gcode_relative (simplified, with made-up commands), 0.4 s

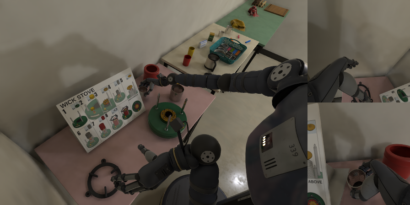R 617 -453 824, 42 52 -74, 77 -63 0, 54, tips 15 10 125, 21 79 125, 4 79 125, -12 74 122, -27 75 109. L 468 111 1135, 74 -20 -64, -26 -97 0, 96, tips 15 12 123, 21 -106 124, 4 -106 125, -13 -107 122, -28 -104 102. Camera 393 261 1621, 12 -63 -77, -95 -30 10

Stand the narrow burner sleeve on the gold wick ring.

T1 G91 G1 X0.1 Y0.0 Z8.9 A0.0 B0.0 C0.0 S38.4
T1 M100 (thumb) -0.7 1.3 -1.1
T1 M100 (index) -0.2 -1.9 0.0
T1 M100 (middle) 0.1 -2.8 -0.3
T1 M100 (ring) 0.0 -2.3 0.1
T1 M100 (little) -0.1 -1.7 0.1
